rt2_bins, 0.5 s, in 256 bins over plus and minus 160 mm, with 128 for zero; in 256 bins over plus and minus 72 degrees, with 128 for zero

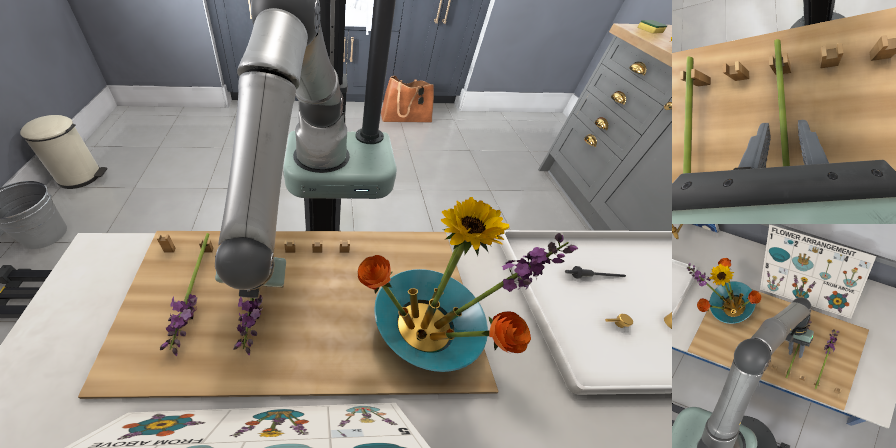R 478 -123 34, -49 -13 -86, -1 99 -14, 32. Camera 868 17 593, -69 3 -72, 1 100 3

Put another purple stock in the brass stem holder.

0 128 128 128 128 128 128 254
